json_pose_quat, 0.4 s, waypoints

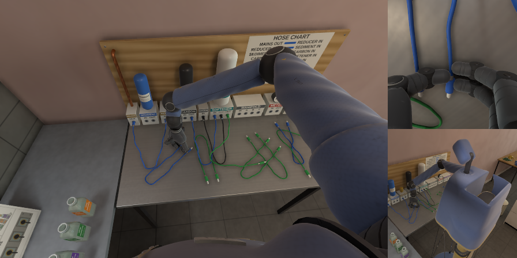R 706 -21 3, 3 -4 -100, 80 59 0, 2, tips 0 -14 158, 15 8 159, -15 12 160. Base. Head -9 51. Camera 134 -16 884, 62 -10 -78, -16 -99 0
{"arm": {"position": [0.706, -0.021, 0.003], "rotation": [0.024, 0.450, 0.893, -0.012], "gripper": 0.002, "thumb": [0.000, -0.014, 0.158], "index": [0.015, 0.008, 0.159], "middle": [-0.015, 0.012, 0.160]}, "base": [0.000, 0.000, 0.000], "head": [-0.157, 0.891]}

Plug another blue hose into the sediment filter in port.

{"arm": {"position": [0.706, -0.021, 0.033], "gripper": 0.000, "thumb": [0.000, -0.006, 0.153], "index": [0.015, 0.002, 0.156], "middle": [-0.015, 0.004, 0.156]}, "head": [-0.156, 0.891]}
